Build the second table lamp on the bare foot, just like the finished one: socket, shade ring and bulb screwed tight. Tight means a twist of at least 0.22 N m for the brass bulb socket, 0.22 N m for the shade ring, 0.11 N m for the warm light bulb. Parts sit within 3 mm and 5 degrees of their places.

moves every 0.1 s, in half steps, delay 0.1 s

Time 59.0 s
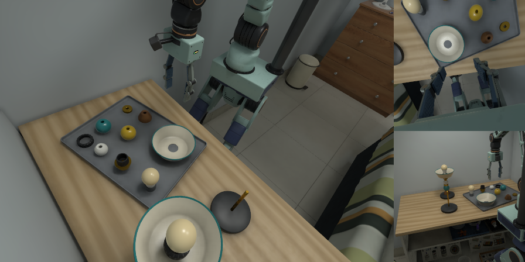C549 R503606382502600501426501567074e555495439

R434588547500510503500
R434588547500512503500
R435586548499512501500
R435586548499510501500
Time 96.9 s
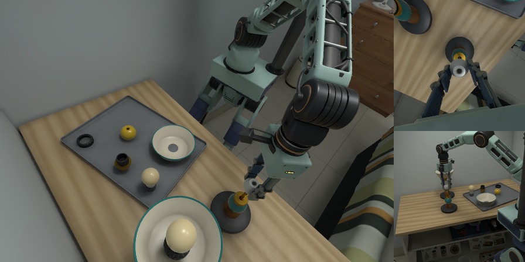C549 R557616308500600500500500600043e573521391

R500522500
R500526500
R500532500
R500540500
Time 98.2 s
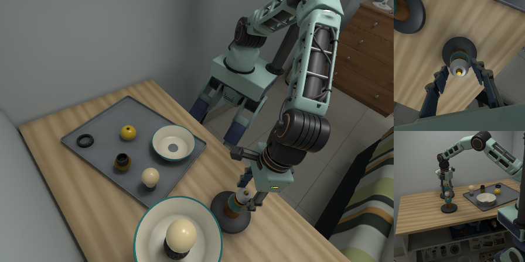C549 R557631308500600500500500600060e573526387

R499468501500484500500
R494442503499470501500
R484422507500454500500
R456414517500436500500
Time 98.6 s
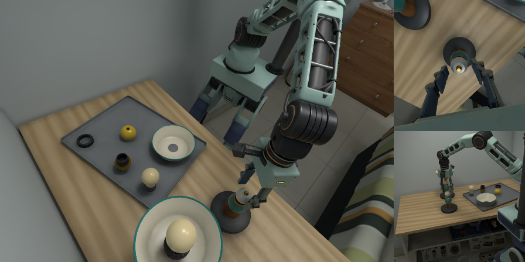C549 R557624308500600500487500599060e572523389

R424424528501424501500
R404454536503420500500
R394486540503418500500
R387512541503420500500
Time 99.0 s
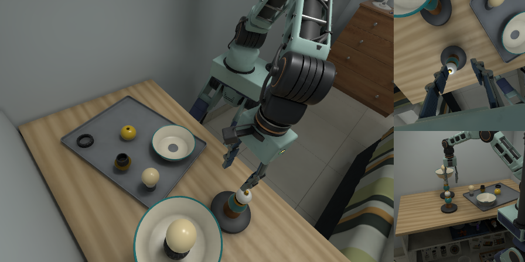C549 R542608313500600499437500578060e563516396

R387524541501428501497
R387536541501434501497
R390540541501440501500
R390546541501446501500e445518503
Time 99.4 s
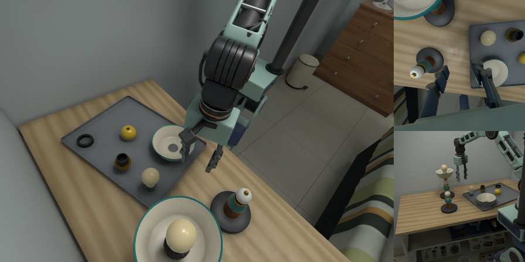C549 R517613322500600500405500533057e549516400

R392550540501450501500
R394552540501446501500
R396552539500442500500
R394554540500442500500
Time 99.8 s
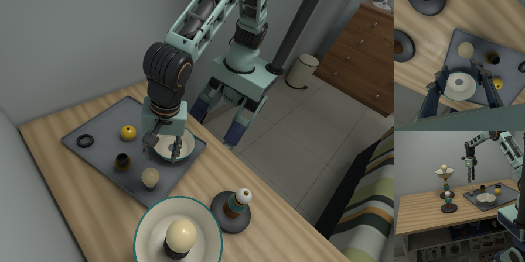C549 R493624330500600500400500492057e536521400

R396554539500446503500
R410550533500450503500
R424546528500456500500
R451538519500466500500
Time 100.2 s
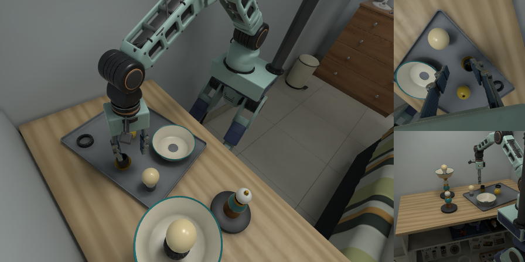C549 R471636338500600500412500452057e520531402

R474526511500478503500
R493512501500488503500
hold
hold
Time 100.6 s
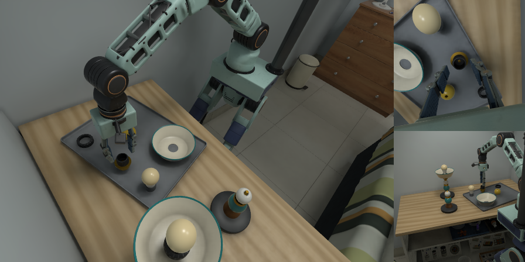C549 R464642341500600500423500436057e515536403

R500498500
hold
hold
R500508500
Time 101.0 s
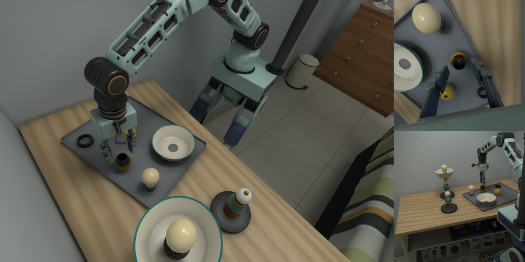C549 R464642341500600500423500436057e515536403

R501518499
R501530499
R501536499
R500532500
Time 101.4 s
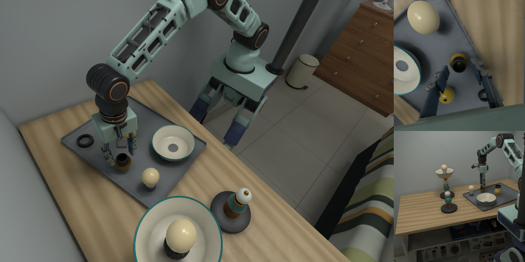C549 R464646341500600500423500436057e514537402

R500522500
R500510500
hold
hold
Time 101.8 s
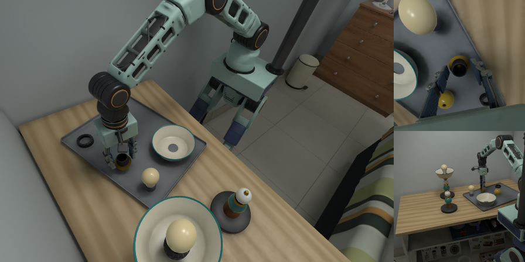C549 R464650341500600500423500436057e513540401

R500500500500500500472
hold
hold
hold
hold
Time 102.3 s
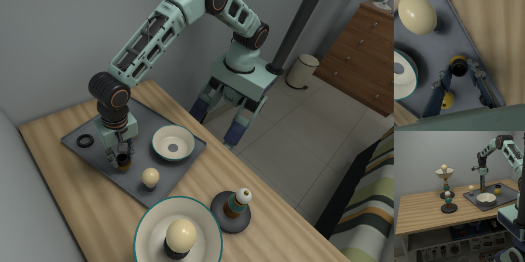C549 R464650341500600500423500436040e513540401

hold
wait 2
R500486500
R500470500
R500442500
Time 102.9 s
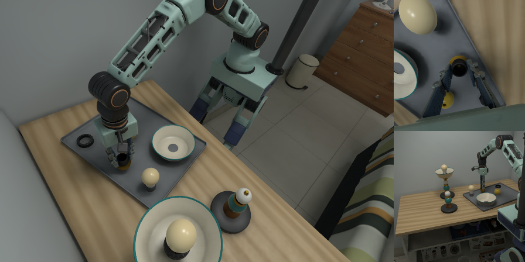C549 R464650341500600500423500436037e514539401

R501418499
R517398495500494500500
R536394488500484500500
R568414476501456499500
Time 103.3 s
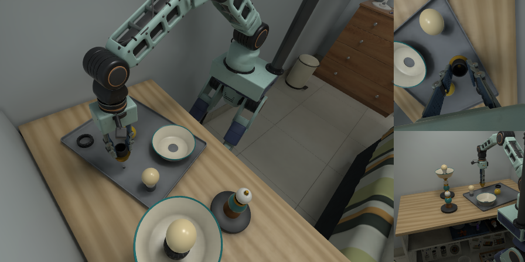C549 R465633340500600500424499435037e517531405

R596442464501430499500
R610464459503422500500
R614472457501422499500
R616476456501422499500
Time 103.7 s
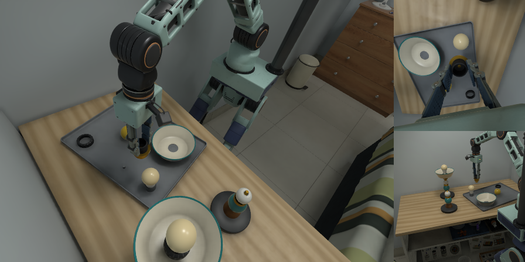C549 R485618333499600500461500408037e526522407

R617474457501422499500
R618474456500422500500
R616476456500422500500
R616476456501422499500
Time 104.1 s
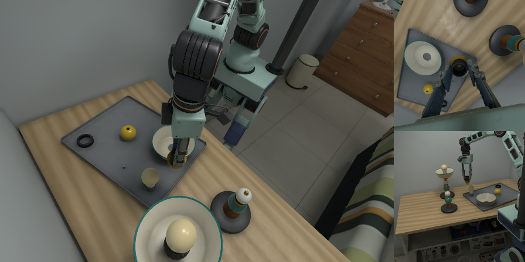C549 R510613324499600500519500402037e534518406

R616476456501422499500
R616476456500426500500
R617476457499430499500
R607482461499436499500
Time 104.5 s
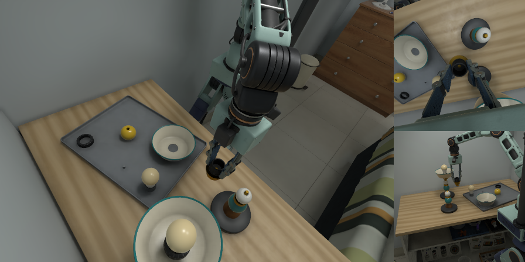C549 R536607315499600500571501430037e540518401

R587492467500444500500
R559502477500450500500
R533512488501456499500
R510508496500474497500
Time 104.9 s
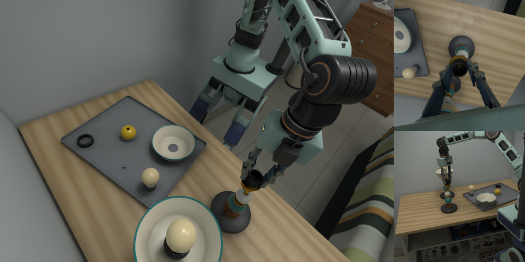C549 R556605309499600500595501468037e546522395

hold
hold
hold
R499508499
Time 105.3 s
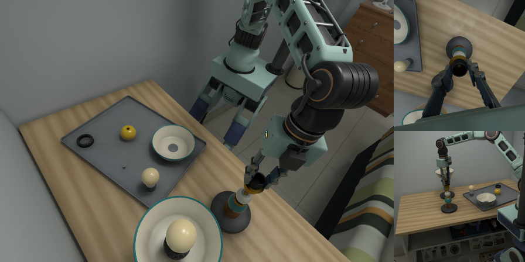C549 R557606308500600500598500480037e545523394

R499514499
R500516500
R500514500
R500512500499500501500
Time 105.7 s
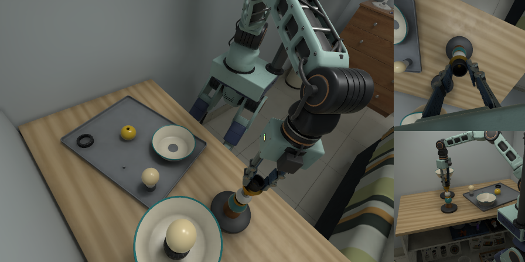C549 R557609308500600500598500479037e545524394

R500510500
hold
hold
R501504501501548499500
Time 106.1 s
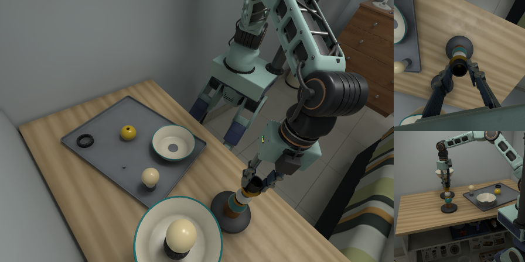C549 R557610308500600499598500479037e545524394

R501504501501596499500
R501504501499612499500
R501504501499612499500
R503504500499614499500
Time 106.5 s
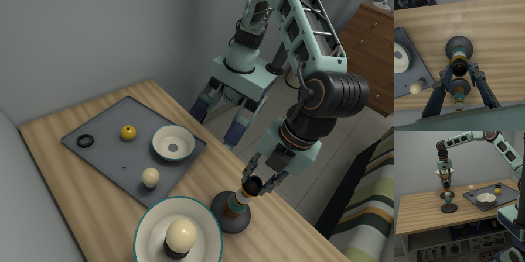C549 R557611308500600500571500430037e548522394

R503502500500614500500
R503502500499614499500
R501502501499612499500
R503502500499612499500e531494498
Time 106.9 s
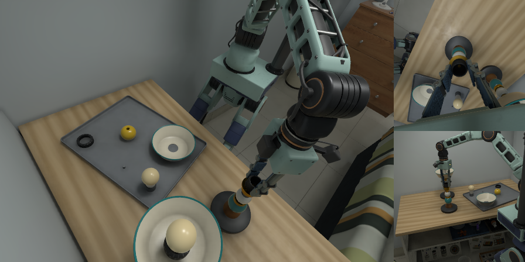C549 R557611308500600500493500400037e553521394

R503502500499612499500
R503502500499612499500
R503502500499614499500
R503502500499612499500
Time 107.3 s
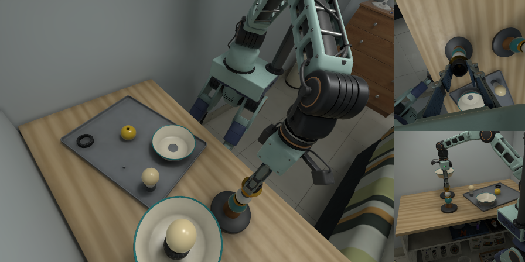C549 R557611308500600500420500441037e559520393

R501500499499614499500
R501500499499612499500
R501500499499612499500
R501500499499612499500
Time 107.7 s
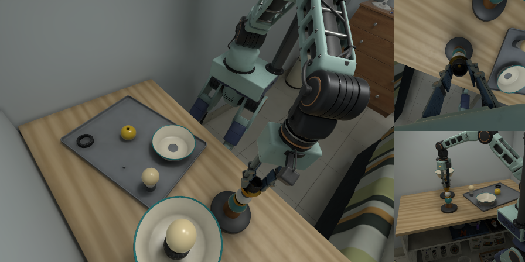C549 R557611308499600500403499522037e565520393

R501500499497614497500
R500500500496612498500
R500500500497612500500
R500500500499612499500
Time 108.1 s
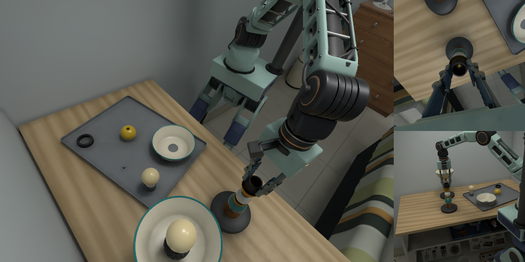C549 R557611308500600500454500589037e570520392

R500500500499612499500
R500500500497612500500
R500500500497614500500
R500498500497612500500
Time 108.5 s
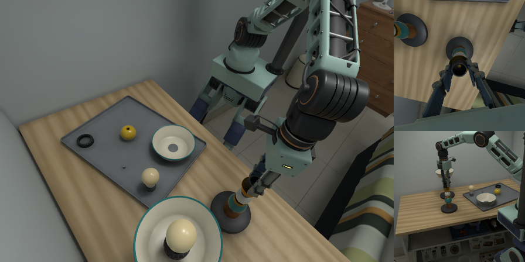C549 R557611308500600500537500593037e574521392

R500498500500612500500
R499498501499612501500
R499498501499604501511e530510496
R499498501500564500500
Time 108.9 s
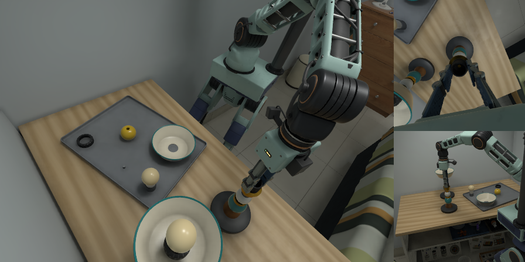C549 R557611308500600500595500532037e580522391

R500500500500522500500
hold
hold
hold
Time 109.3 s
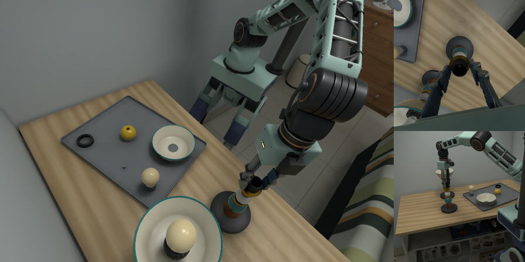C549 R557611308500600500600500504048e582524390

R500500500500452500500
R500500500501404501500
R499498501501388501500
R500500500501386501500
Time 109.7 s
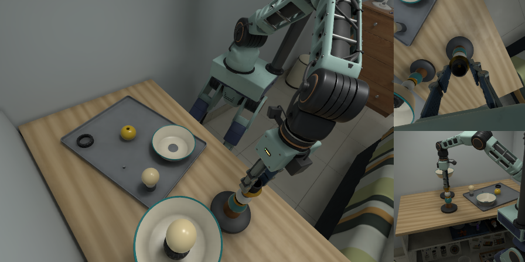C549 R557611308500600500588500548048e580523391

R500500500500386500500
R501500499500384500500
R500500500501386501500
R500500500501386501500
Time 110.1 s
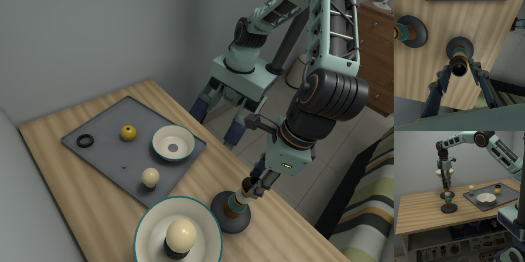C549 R557611308500600500519500598048e574521392

R500500500501386501500
R500500500501386501500
R500500500503386500500
R500500500503386500500
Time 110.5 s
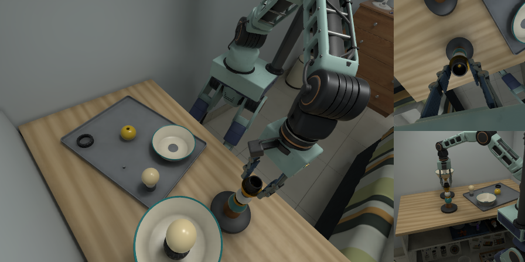C549 R557611308499600500437500577048e569520393

R500500500500386500500
R500500500500386500500
R499500501501386501500
R500500500501386501500
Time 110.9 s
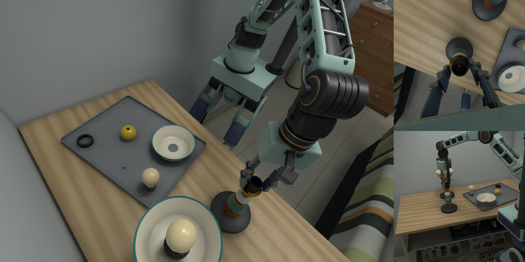C549 R557611308500600500400500501048e563519393

R500500500501388501500
R500500500501386501500
R500500500501386501500
R500500500501386501500e483502500
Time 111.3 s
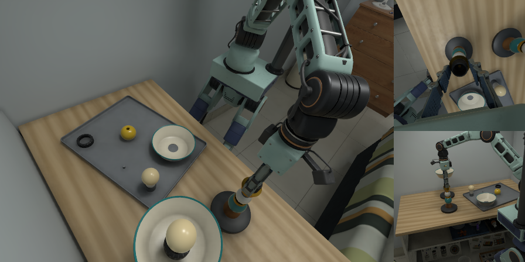C549 R557611308500600500435500424048e558520394

R500500500501386501500
R501500499501386501500
R500502500503386500500
R500502500500394500481
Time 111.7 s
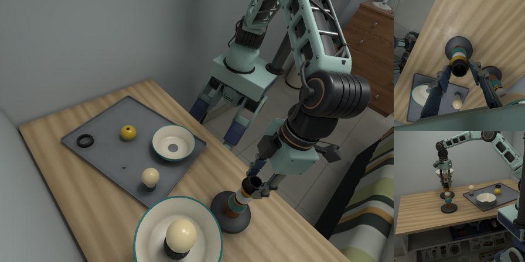C549 R557611308500600500516500401048e554521394

R500500500500434500500
R501498501500478500500
hold
hold
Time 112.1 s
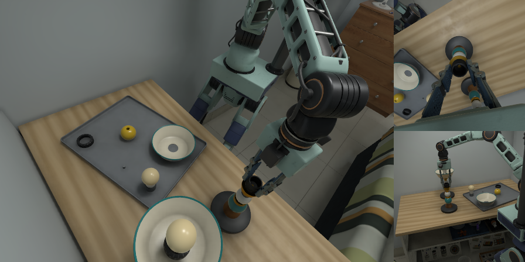C549 R557611308500600500553500415038e550522394

hold
R500500500500500500500
R500500500500508500500
R500500500500548500500
R500500500499592499500
R500498500499610499500
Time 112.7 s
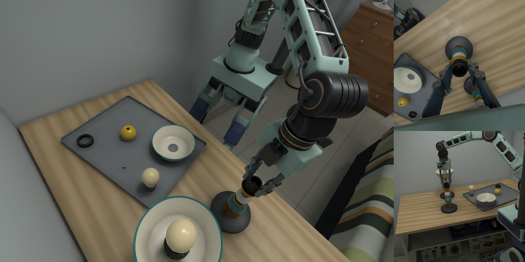C549 R557611308500600500547500411038e551521394

R500498500499614499500
R500498500497612500500
R500498500499614501500
R500498500500616500500
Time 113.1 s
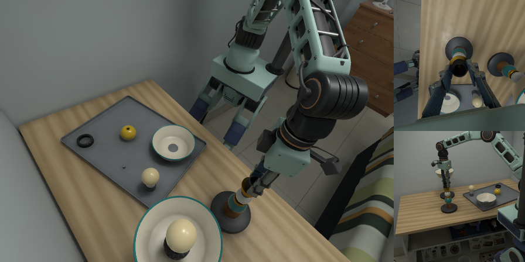C549 R557611308500600500457500410038e556520394

R501498501499614499500
R501498501497614500500
R501498501500614500500
R501498501500614500500
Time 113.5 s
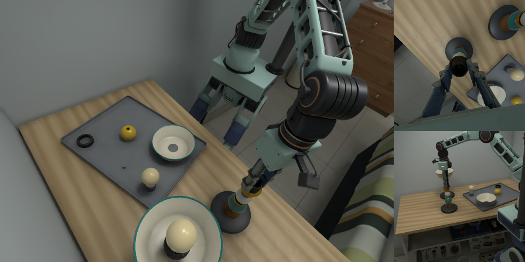C549 R557611308500600499403500476038e561519393

R501498501499614499500
R501498501499614499500
R501498501499614499500
R501498501499612499500
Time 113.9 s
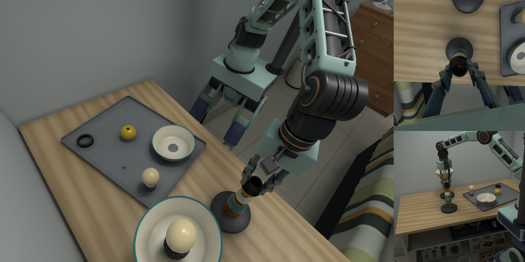C549 R557611308500600500413500550038e567520393

R501498501499614499500
R501498501499614499500
R503498500499612499500
R503498500497614500500e531504498
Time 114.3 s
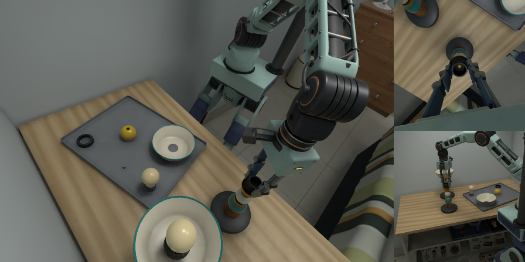C549 R557611308500600501493499600038e572520392

R503498500497616500500
R503498500497614500500
R503498500497614500500
R503498500499612499500
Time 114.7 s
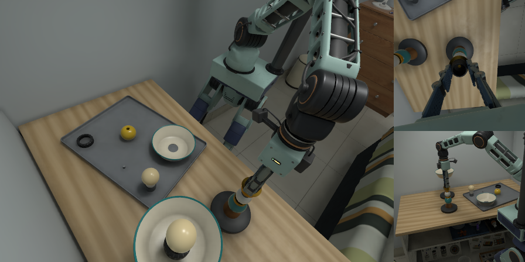C549 R557611308500600500573500569038e577522391

R503498500499606499510
R503498500500566500500
hold
R497500500
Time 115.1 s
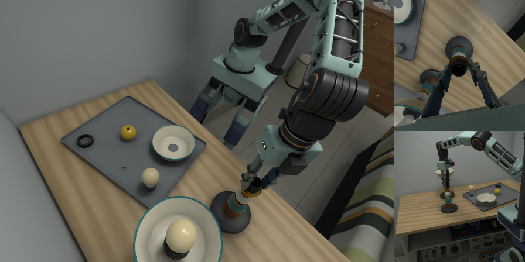C549 R557611308500600500600500505048e582523391

R497500500500500500500
hold
hold
R499500501500450500500
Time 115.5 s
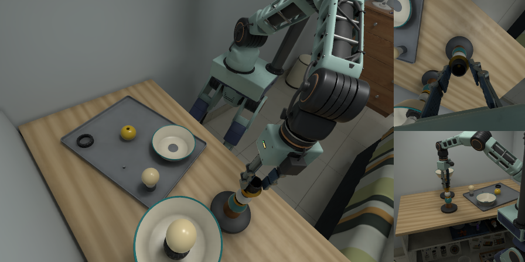C549 R557611308500600500600500503048e582523390

R499500501501402501500
R500500500501388501500
R501502499500386500500
R499500499500386500500
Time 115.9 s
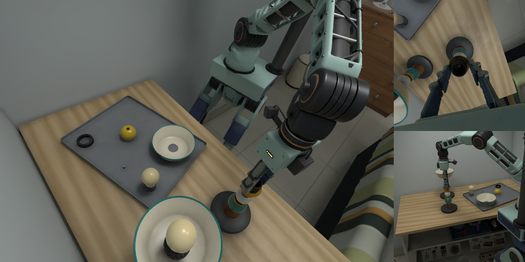C549 R557611308500600500582500558048e578522391

R499498501501388501500
R500500500501386501500
R500502500501384501500
R499500499500388500500
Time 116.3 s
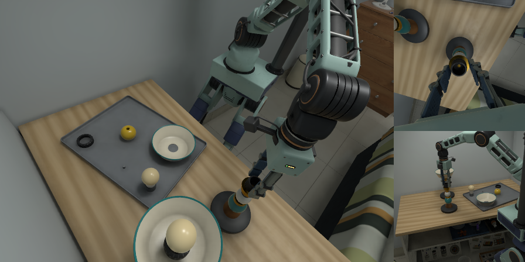C549 R557611308500600500508500600048e573520392

R500500500500386500500
R500500500501388501500
R500500500501386501500e483502500
R500500500501384501500
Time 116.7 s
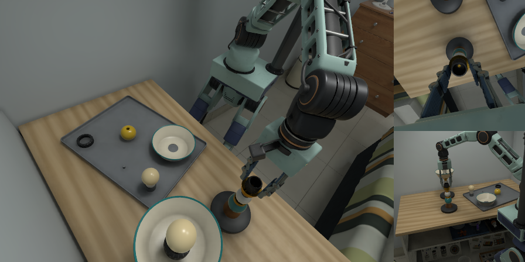C549 R557611308500600499429500571048e567519393

R501500501501386501500
R500500500501386501500
R500500500503386500500
R500500500503388500500
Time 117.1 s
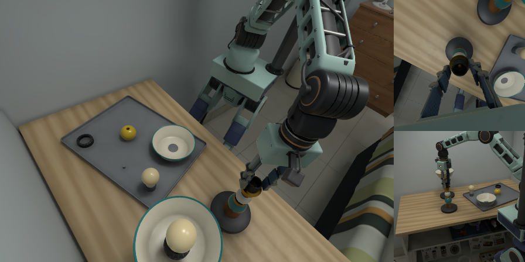C549 R557611308500600499400500490048e563519393

R500502500501388501500
R500502500500386500500
R500500500500386500500
R500500500501386501500
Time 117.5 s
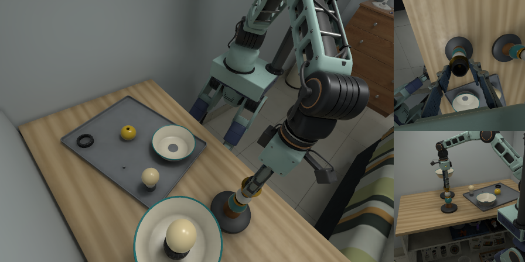C549 R557611308500600500443500418048e557520393

R500500500501386501500
R500500500501386501500
R500500500500394500481
R500500500500436500500
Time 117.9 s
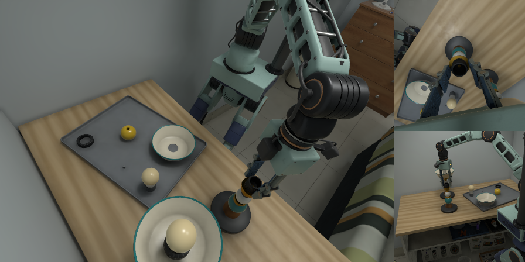C549 R557611308500600500527500404048e552521394

R500500500500478500500
hold
hold
hold
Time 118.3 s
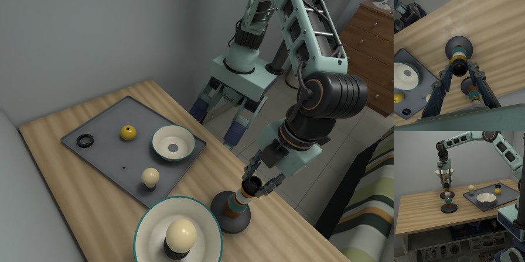C549 R557611308500600500553500415038e550522394

hold
R501500501500548500500
R501500501499598499500
R501500501499612499500
R501500501499614499500
